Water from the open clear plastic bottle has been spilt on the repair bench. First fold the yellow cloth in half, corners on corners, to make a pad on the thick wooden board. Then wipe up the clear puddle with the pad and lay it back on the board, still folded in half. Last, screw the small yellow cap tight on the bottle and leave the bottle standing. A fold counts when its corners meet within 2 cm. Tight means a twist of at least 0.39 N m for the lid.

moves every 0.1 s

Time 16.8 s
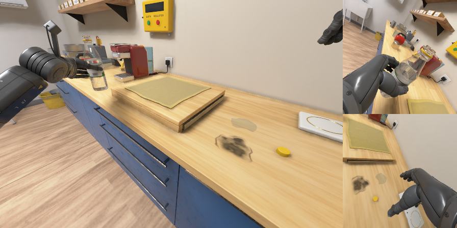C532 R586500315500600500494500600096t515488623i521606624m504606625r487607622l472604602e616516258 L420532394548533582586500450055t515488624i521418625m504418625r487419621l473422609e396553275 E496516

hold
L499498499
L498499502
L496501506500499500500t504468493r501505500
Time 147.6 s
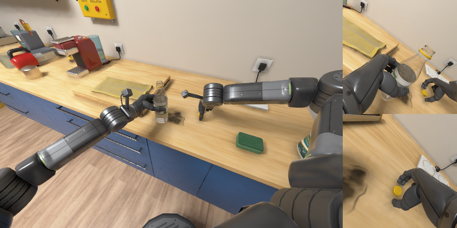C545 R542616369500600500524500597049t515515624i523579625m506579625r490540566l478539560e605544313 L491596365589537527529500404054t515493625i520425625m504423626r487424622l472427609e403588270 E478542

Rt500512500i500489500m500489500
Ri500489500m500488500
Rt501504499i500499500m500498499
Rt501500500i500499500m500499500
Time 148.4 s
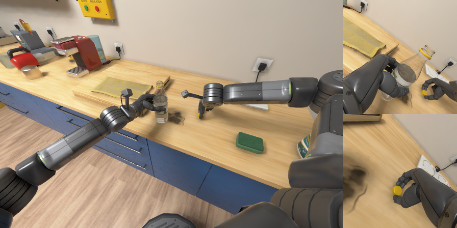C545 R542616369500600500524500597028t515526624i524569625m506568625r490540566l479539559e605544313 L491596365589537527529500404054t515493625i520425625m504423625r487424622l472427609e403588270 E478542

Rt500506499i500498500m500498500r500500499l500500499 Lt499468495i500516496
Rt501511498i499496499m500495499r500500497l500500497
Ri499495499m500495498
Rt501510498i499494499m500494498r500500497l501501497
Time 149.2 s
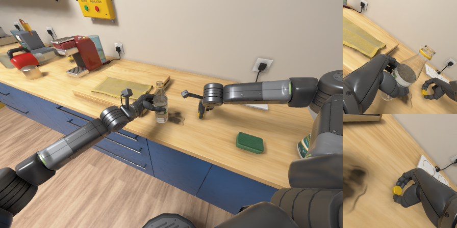C545 R542616369500600500524500597025t515527624i523568625m506567625r490540560l479540554e605544313 L491596365589537527529500404054t514493625i521425625m504423625r487424622l472427609e403588270 E478542

R500498499t500508498i500496499m500496499r500501497l500500498
R500494499t500507498l500501498
R500488499t500506498i499497499m500497499
R500477499500498500500t501505499r500502499
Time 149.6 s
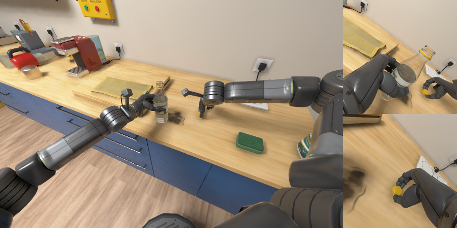C545 R542613369500600500523500597026t515527624i524568625m506568625r490541558l478541552e606544313 L491596365589537527529500404054t514493625i521425625m504423625r487424622l472427609e403588270 E478542

R500466499500496500500t501508499m500496499
R501452499500494500500t501511498i500495499m500495498e508486489
R501444499500492500500r500501499
R501439499500490500500l500501499
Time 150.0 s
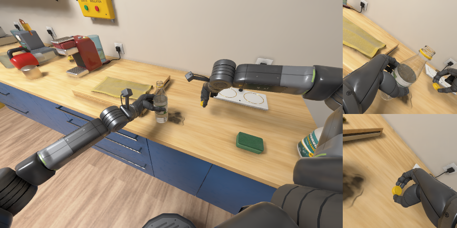C545 R543594370499600500514500599025t515527624i524567625m507567625r490543557l478541552e609539308 L491596365589537527529500404054t514493625i521425625m504423625r487424622l472427609e403588270 E478542

R502438499500489499500t501508498i499496499m499496499
R502437499500489499500t501507498i499497499m499497499
R500439499500488500500t501506499i499498500l501500501
R492445498500485500500r500499501l501499501
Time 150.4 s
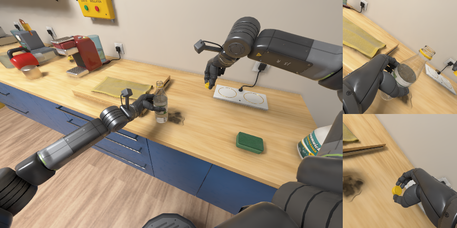C545 R543569370500600500497500600026t516527624i524568625m506567625r490543556l478542551e611535305 L491596365589537527529500404054t514493625i521425625m504423625r487424622l472427609e403588270 E478542

R482454497500483500500t501509498i499496499m500496499e491483503
R469464496500479500500e486481507
R459472495500476500500t500507498m501497499r499501499e482482510
R453479495500474500500t500506498i500497499r499501500e479485513
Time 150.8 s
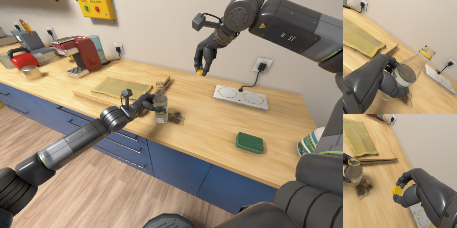C545 R532556369500600500471500596025t516527624i523568625m506567625r490542557l479541552e606528308 L491596365589537527529500404054t514493625i521425625m504423625r487424622l472427609e403588270 E478542

R452484495500475500500
R454490494500477500500t500509498i500496499m500496499
R456495494500478500500t500511497i499495499r500500499
R457498494500479501500m499495498l500501499
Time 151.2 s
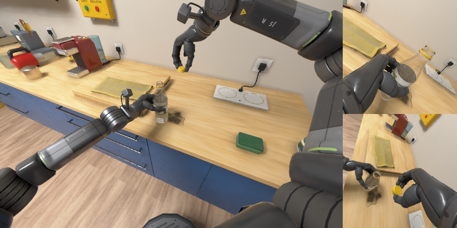C545 R511552367501600499437501578025t515527624i524568625m507568625r490543557l479541552e596524314 L491596365589537527529500404054t514493625i521425625m504423625r487424622l472427609e403588270 E478542

R458500495500481501500
R459501495500482501500t501510498e475497513
R462501495501483500500e475497512
R470501495501487500500e480499509
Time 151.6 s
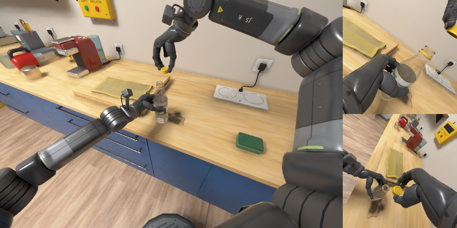C545 R495553366501600500420501560025t515527624i523568625m506567625r490543556l478542551e585522320 L491596365589537527529500404054t514493625i521425625m504423625r487424622l472427609e403588270 E478542

R480500496500491501500e486501507
R491499498
R497498498
hold
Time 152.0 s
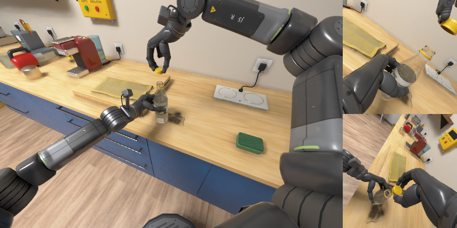C545 R492553365500600500417500555025t515527624i523568625m506567625r490543556l478542551e582523321 L491596365589537527529500404054t514493625i521425625m504423625r487424622l472427609e403588270 E478542

hold
hold
R499504498
R499510498
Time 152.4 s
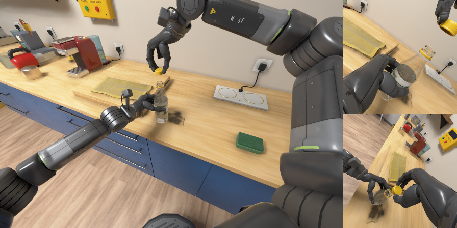C545 R492554365499600500417500556025t515527624i523568625m506567625r490543556l478542551e582523321 L491596365589537527529500404054t514493625i521425625m504423625r487424622l472427609e403588270 E478542

R500517497
R499521497
R499518497
R499513497
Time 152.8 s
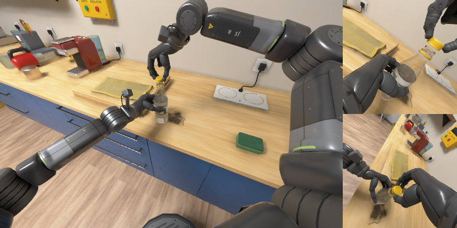C545 R492561364500600499417500556025t515527624i523568625m506567625r490543556l478542551e583526322 L491596365589537527529500404054t514493625i521425625m504423625r487424622l472427609e403588270 E478542

R499508498
R499507498
R499505498
R500505498
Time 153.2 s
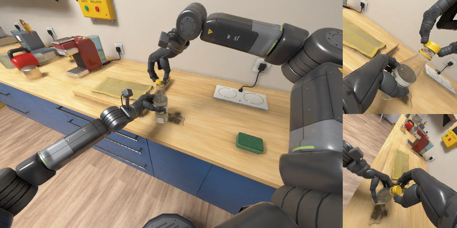C545 R492564364499600500417500556025t515528624i523568625m506568625r490543556l478542551e584527322 L491596365589537527529500404054t514493625i521425625m504423625r487424622l472427609e403588270 E478542

R500504499 Lt501468495i500515497m501509498
hold
hold
hold
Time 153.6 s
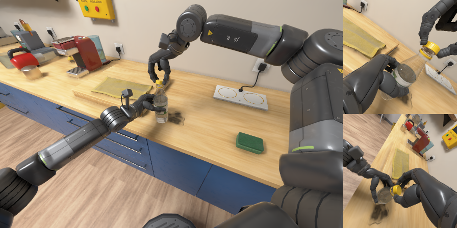C545 R492565364499600500417500556025t514528624i523568625m506568625r490543556l478542551e584528322 L491596365589537527529500404054t514493625i521425625m504423626r487424622l472427609e403588270 E478542

R499500498
R499499498
R499498498
R499498498
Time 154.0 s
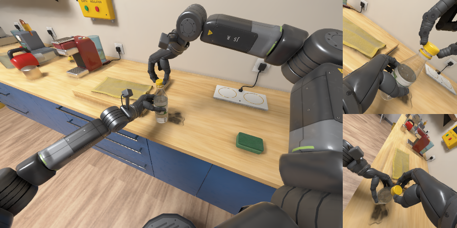C545 R492565364500600499417500556025t515528624i523568625m506567625r490543556l478542551e584528322 L491596365589537527529500404054t515493625i521425625m504423626r487424622l472427609e403588270 E478542

R499497498
R499496497
hold
hold
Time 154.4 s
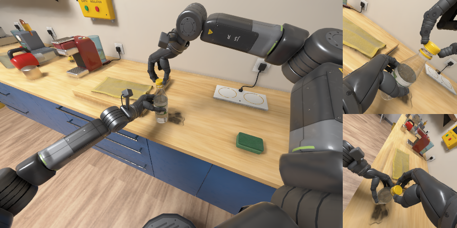C545 R492564364500600500417500556025t515528624i523568625m506567625r490543556l478542551e584527322 L491596365589537527529500404054t515493625i521425625m504423626r487424622l472427609e403588270 E478542

R499498498
hold
R499498497
R499498498
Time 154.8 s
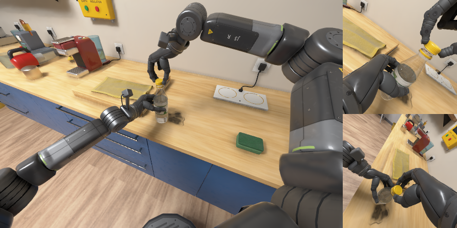C545 R492564363500600500417500556025t515528624i523568625m506567625r490543556l478542551e584527322 L491596365589537527529500404054t515493625i521425625m504423626r487424622l472427609e403588270 E478542

hold
hold
hold
hold
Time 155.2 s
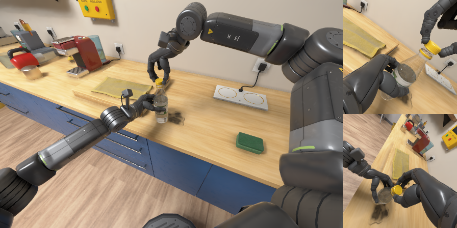C545 R491564364499600500417500556025t515528624i523568625m506567625r490543556l478542551e584527322 L491596365589537527529500404054t515493625i521425625m504423626r487424622l472427609e403588270 E478542

R500500498
R500502498
R500502499
R499501499
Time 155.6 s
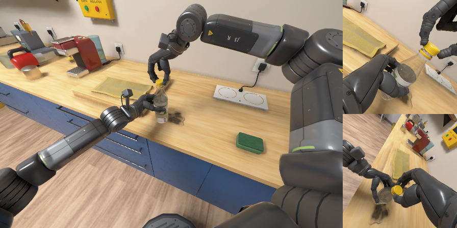C545 R492565364499600500417500556025t515528624i523568625m506567625r490543556l478542551e584528322 L491596365589537527529500404054t515493625i521425625m504423626r487424622l472427609e403588270 E478542

R499501499
hold
hold
Lt502468495r501506498
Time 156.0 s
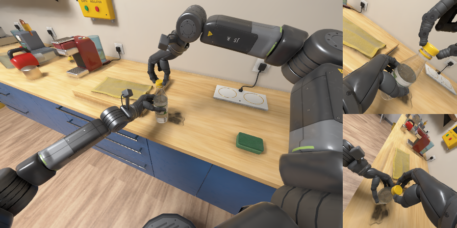C545 R492565364499600500417500556025t515528624i523568625m506567625r490543556l478542551e584528322 L491596365589537527529500404054t515493625i521425625m504423626r487424622l472427609e403588270 E478542

hold
hold
R500500498
hold
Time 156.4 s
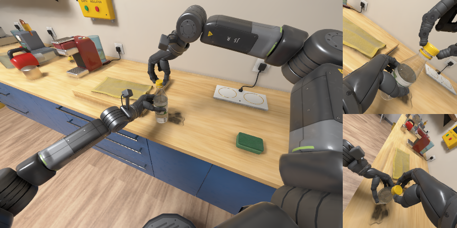C545 R492565364499600500417500556025t515528624i523568625m506567625r490543556l478542551e584528322 L491596365589537527529500404054t515493625i522425625m504423626r488424621l472427609e403588270 E478542

hold
hold
R499501499i499494499
R500501499500501499500
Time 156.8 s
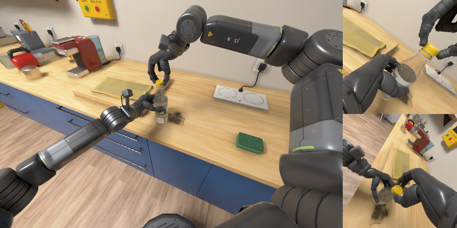C545 R492566364499600500417500556024t515528624i523568625m506567624r490543556l478542551e585528322 L491596365589537527529500404054t515493625i521425625m504423626r488424621l472427609e403588270 E478542

R500501499500510499500e498493498
R500501498500521500500
R499501498500534500500
R499501498500544499500
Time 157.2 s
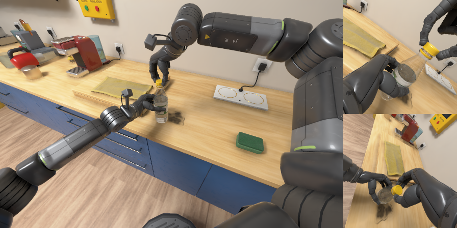C545 R492565364499600499441500580024t514528624i523568625m506567624r490543556l478542551e583523321 L491596365589537527529500404054t515493625i521425625m504423626r488424621l472427609e403588270 E478542

R499501498500548499500e472473498
R499501498501549499500t502510498m501496500
R500501498501550499500
R500500499500550499500
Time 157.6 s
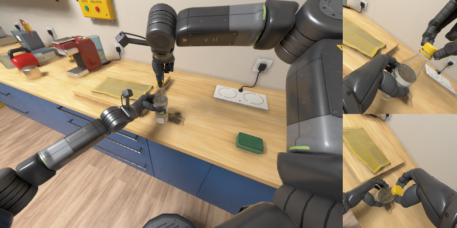C545 R492566364500600500505500600025t514528624i523568625m506567625r490543556l478542551e571514321 L491596365589537527529500404054t515493625i521425625m504423626r488424621l472427609e403588271 E478542

R499500499500550500500e452485499
R499500498500548499500t502507499i499496499m500498499 Lr500505499
R499500498500540499500t502505499i500497499m500499499
R500500498500531499500t502504499i500498499r500500501l501499501
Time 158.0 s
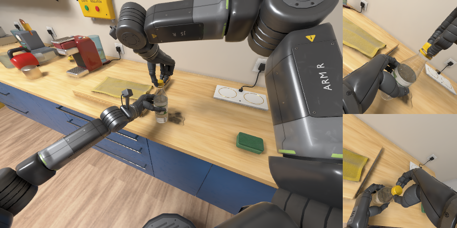C545 R491566363500600500560501580025t515527624i524568625m507567625r490543556l478542551e553509321 L491596365589537527529500404054t515493625i521425625m504423626r488424621l472427609e404588270 E478542

R501500499500518500500t502503500i500498500m500499500r500499503l501499502
R501500498500508500500t502505499i499497500m500498500l501499503
Rt502510498i499495499m500496499r500500501l500500501
Rr500501499l500500499
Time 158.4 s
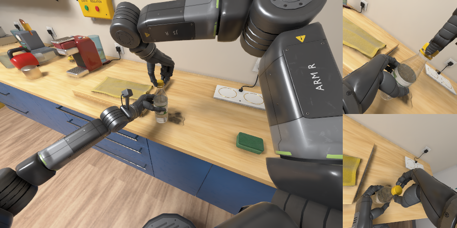C545 R491566363500600500569500572025t515527624i524568625m507567625r490542559l479541554e549510321 L491596365589537527529500404054t515493625i521425625m504423626r488424621l472427609e404588270 E478542

R500500499t502507498i499496499m500497499r500501498
Rt501503500i500498500m500499500r500500499
Rt500499500i500500501m500500501r500499501l500500501
Rt500499500i500501500m500501500
